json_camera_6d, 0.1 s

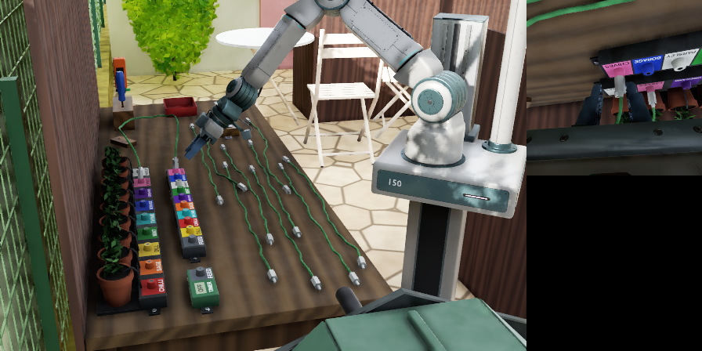R -205 -65 1718, -66 70 26, 6 40 -92, 29. Base. Camera 699, 0 -92 -39
{"arm": {"position": [-0.205, -0.065, 1.718], "rotation": [0.750, 0.589, 0.301, 0.057, 0.396, -0.916], "gripper": 0.029}, "base": [0.000, 0.000, 0.000]}

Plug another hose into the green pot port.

{"arm": {"position": [-0.200, -0.067, 1.719], "rotation": [0.802, 0.550, 0.233, -0.006, 0.398, -0.917], "gripper": 0.029}, "base": [0.000, 0.000, 0.000]}
